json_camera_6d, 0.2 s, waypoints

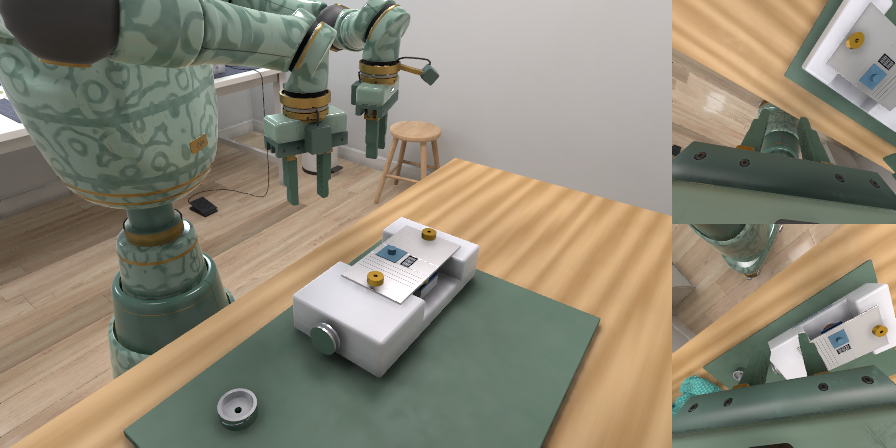R -42 -48 709, -1 87 50, 86 -25 45, 40. L 73 -142 859, 0 85 52, -35 49 -80, 40. Base. Camera 513, 0 -86 -51
{"right": {"position": [-0.042, -0.048, 0.709], "rotation": [-0.515, -0.430, 0.741, 0.857, -0.253, 0.449], "gripper": 0.040}, "left": {"position": [0.073, -0.142, 0.859], "rotation": [0.938, 0.183, -0.296, -0.348, 0.488, -0.800], "gripper": 0.040}, "base": [0.000, 0.000, 0.000]}

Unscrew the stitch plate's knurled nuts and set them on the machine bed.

{"right": {"position": [-0.043, -0.049, 0.709], "rotation": [-0.516, -0.430, 0.741, 0.857, -0.254, 0.449], "gripper": 0.040}, "left": {"position": [0.078, -0.137, 0.857], "rotation": [0.699, 0.369, -0.612, -0.715, 0.366, -0.596], "gripper": 0.040}, "base": [0.000, 0.000, 0.000]}
